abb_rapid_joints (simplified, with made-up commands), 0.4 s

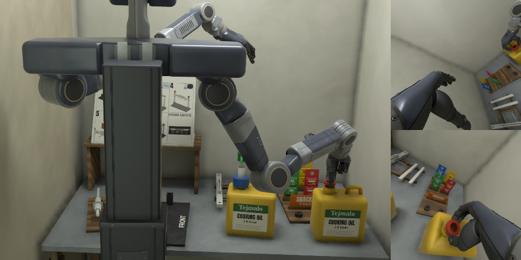R joints 90 36 -30 72 44 -77 -40, 335 -637 210, 1 4 -100, 94 -33 0, 33, tips 12 22 124, 24 70 125, 6 70 125, -10 43 56, -22 42 51. L joints -43 101 -13 16 26 -67 -40, 560 -318 583, 36 -10 -93, -14 98 -16, 96, tips 15 12 123, 21 -106 124, 4 -106 125, -13 -107 122, -28 -104 102. Torso joints 698. Base. Camera -1291 -114 859, 96 -3 -28, -3 -100 2
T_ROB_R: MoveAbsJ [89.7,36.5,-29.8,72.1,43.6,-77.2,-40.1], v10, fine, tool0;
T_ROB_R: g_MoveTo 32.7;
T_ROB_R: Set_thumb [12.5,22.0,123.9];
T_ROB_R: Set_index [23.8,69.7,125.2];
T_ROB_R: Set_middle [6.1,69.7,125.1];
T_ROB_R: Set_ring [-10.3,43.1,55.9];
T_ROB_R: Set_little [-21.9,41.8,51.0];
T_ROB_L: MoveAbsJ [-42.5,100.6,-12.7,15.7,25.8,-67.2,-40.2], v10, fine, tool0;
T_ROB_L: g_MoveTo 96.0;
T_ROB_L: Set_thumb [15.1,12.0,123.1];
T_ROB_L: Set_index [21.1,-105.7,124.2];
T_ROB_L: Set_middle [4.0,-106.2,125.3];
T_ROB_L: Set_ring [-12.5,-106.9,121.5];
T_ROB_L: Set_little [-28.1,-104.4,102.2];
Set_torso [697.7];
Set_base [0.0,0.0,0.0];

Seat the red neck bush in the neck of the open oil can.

T_ROB_R: MoveAbsJ [89.5,36.4,-29.9,71.7,43.5,-76.9,-40.3], v10, fine, tool0;
T_ROB_R: g_MoveTo 17.6;
T_ROB_R: Set_thumb [17.4,32.4,122.0];
T_ROB_R: Set_index [22.8,63.1,123.7];
T_ROB_R: Set_middle [5.9,66.9,124.3];
T_ROB_R: Set_ring [-10.6,42.6,56.4];
T_ROB_R: Set_little [-21.3,40.9,51.8];
T_ROB_L: MoveAbsJ [-42.6,100.8,-12.7,15.2,25.8,-67.0,-40.3], v10, fine, tool0;
